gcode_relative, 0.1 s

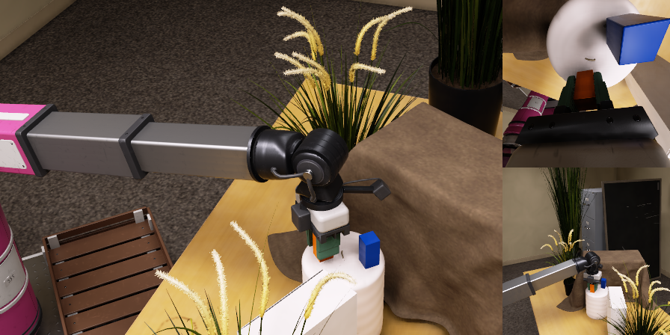R 589 -703 933, 0 0 -100, 3 -100 0, 26. Camera 218 -1568 1859, 22 75 -62, 93 -35 -8

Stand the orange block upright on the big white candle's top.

G91 G1 X0.0 Y0.0 Z0.0 A0.0 B0.0 C0.0 S61.8
